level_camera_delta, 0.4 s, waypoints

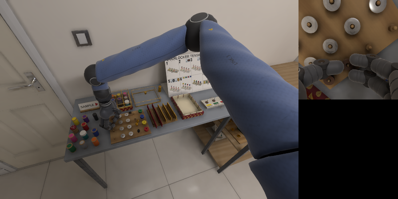R -227 636 451, -1 100 0, -46 0 -89, 8, tips 0 -19 159, 15 11 160, -15 11 161. Base. Head 4 43. Camera 658, 0 69 73, 100 0 0

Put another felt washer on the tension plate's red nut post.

R506472502500500500492t500505498i500497499m500498498 B500500500 E500500
